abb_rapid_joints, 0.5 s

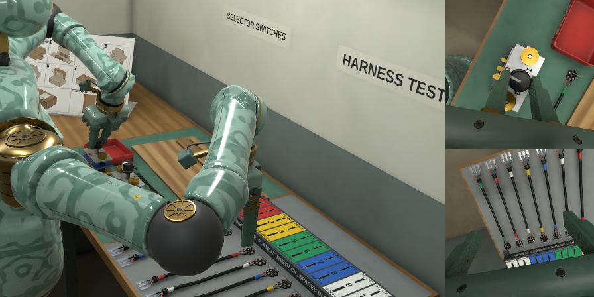R joints 102 72 -80 124 145 -127 98, 381 -321 234, 0 0 -100, 0 100 0, 110. L joints 121 53 -125 131 129 -113 39, 338 304 139, -13 38 -92, 95 32 0, 26. Torso joints 334. Base. Camera -77 -1044 764, 47 78 -41, 87 -49 6
T_ROB_R: MoveAbsJ [102.1,71.8,-79.8,123.7,144.7,-126.7,98.2], vmax, fine, tool0;
T_ROB_R: g_MoveTo 110.0;
T_ROB_L: MoveAbsJ [120.7,52.7,-124.8,131.1,129.1,-113.5,39.4], vmax, fine, tool0;
T_ROB_L: g_MoveTo 26.4;
Set_torso [334.1];
Set_base [0.0,0.0,0.0];

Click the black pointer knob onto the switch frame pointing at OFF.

T_ROB_R: MoveAbsJ [102.1,71.8,-79.8,123.7,144.7,-126.6,98.1], vmax, fine, tool0;
T_ROB_L: MoveAbsJ [120.8,52.6,-124.8,131.1,129.1,-113.5,39.5], vmax, fine, tool0;
T_ROB_L: g_MoveTo 65.4;
Set_base [-0.2,-0.1,0.0];
